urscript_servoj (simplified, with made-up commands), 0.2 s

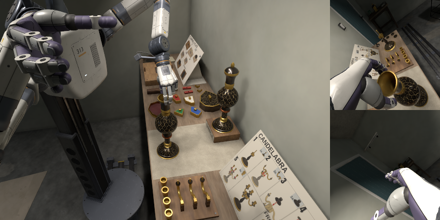R joints 66 69 -16 128 21 -99 136, 493 -450 802, 100 -1 2, -1 -100 0, 96, tips 15 -12 123, 21 106 124, 4 106 125, -13 107 122, -28 104 102. L joints 125 35 -136 129 64 -24 52, 426 58 358, 0 0 -100, -55 84 0, 71, tips 15 -4 125, 24 -90 126, 7 -90 126, -10 -41 66, -21 -40 59. Torso joints 885. Base. Camera 665 -672 884, -25 75 -62, 96 28 -5
right: servoj([1.1560, 1.2089, -0.2792, 2.2340, 0.3602, -1.7264, 2.3684])
right: rq_move(0)
right: set_thumb([0.015, -0.012, 0.123])
right: set_index([0.021, 0.106, 0.124])
right: set_middle([0.004, 0.106, 0.125])
right: set_ring([-0.013, 0.107, 0.122])
right: set_little([-0.028, 0.104, 0.102])
left: servoj([2.1770, 0.6021, -2.3786, 2.2492, 1.1144, -0.4112, 0.9059])
left: rq_move(67)
left: set_thumb([0.015, -0.004, 0.125])
left: set_index([0.024, -0.090, 0.126])
left: set_middle([0.007, -0.090, 0.126])
left: set_ring([-0.010, -0.041, 0.066])
left: set_little([-0.021, -0.040, 0.059])
set_torso([0.885])
set_base([0.000, 0.000, 0.0000])

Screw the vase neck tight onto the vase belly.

right: servoj([1.1551, 1.2086, -0.2799, 2.2339, 0.3589, -1.7262, 2.3692])
left: servoj([2.0634, 0.6256, -2.2222, 2.3182, 0.9222, -0.7475, 1.3230])
left: set_thumb([0.016, -0.004, 0.125])
left: set_middle([0.007, -0.091, 0.126])
set_base([0.000, 0.000, -0.0002])
